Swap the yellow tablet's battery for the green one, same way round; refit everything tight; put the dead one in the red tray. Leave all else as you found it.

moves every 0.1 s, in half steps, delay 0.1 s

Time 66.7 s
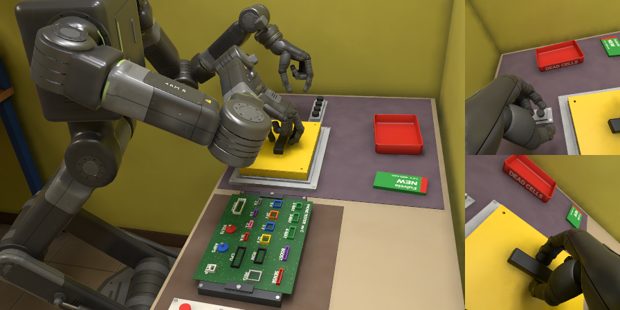C532 R516646505499600500596501471034t515523624i524571626m506572625r490540566l479539560e492600432 L531632545498591459400500504015t515474624i515432625m506456574r490460566l479461560e448634586

Lt504499501i499496501m500500501
L496498498t528485498i500479500m499498517r500501505l500501501
Lt547466485i503451491m498473545r498491535l499500516
Lt545449468i507439478m497421544r494449554l493478540
Lt518443457i509454476m499402513r492405530l483434535
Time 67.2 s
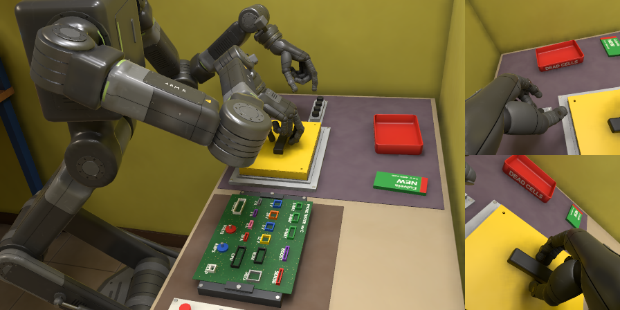C532 R516646505499600500596501471034t515523624i524571626m506572625r490540566l479539560e492600432 L530632545498591459400500504018t555452617i517395622m505443611r490458591l478462571e447635586

Lt494454464i508479485m500422480r494413498l482421507
Li505491492r499453482l487447488
Lt493491494i501500501m501491492
Lt498506506i494521517m500519513r501505504l499499499
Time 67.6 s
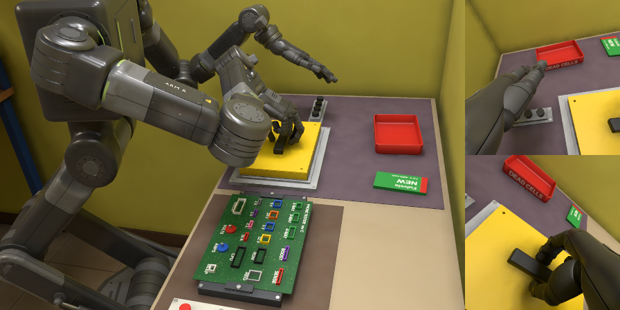C532 R516646505499600500596501471034t515523624i524571626m506572625r490540566l479539560e492600432 L531632545498591459400500504029t560398575i526360601m504349604r482362605l460383592e447635586

Lt495521512i491555527m499567520r503545516l502521511
Lt484534512i493578520m501598488r506587496l512561507
Lt472542502i498566505m502577458r506583458l517573477
Lt472536494i501539496m503536453r504546451l512550458
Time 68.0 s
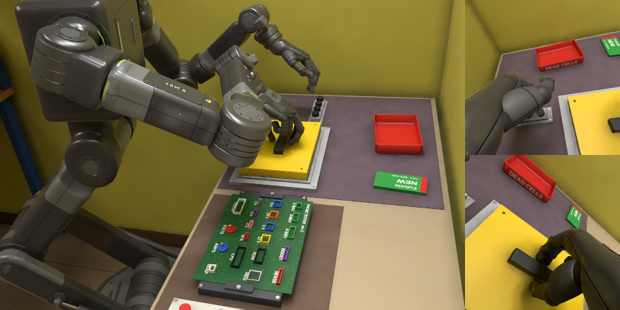C532 R516646505499600500596501471034t515523624i524571626m506572625r490540566l479539560e492600432 L530632545498591459400500504000t547424588i516427629m504439611r488435613l468429603e447635586

Lt481523495i500514497l508516465
Lt491510497i500504499r501501492
Lt497503498r500500494l501500496
Rt500505500i500494500m500495500 Lt498502499
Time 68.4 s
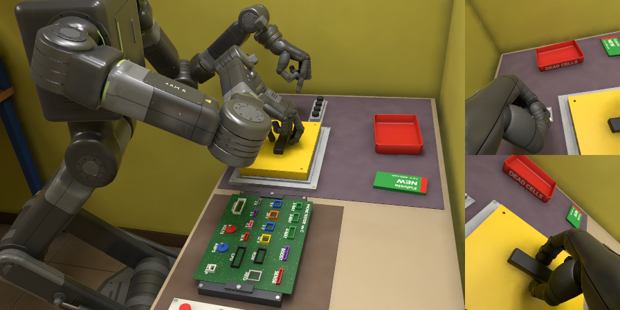C532 R516646505499600500596501471034t515523624i524571626m506572625r490540566l479539560e492600432 L530632545498591459400500504000t524454583i517450625m506456575r490460570l477462561e447635586

Lt498502499
Rt500505500i500494500m500495500 Lt499501498
Rt500504500i500499500m500495500 Lt499500498
Rt500504500m500495500
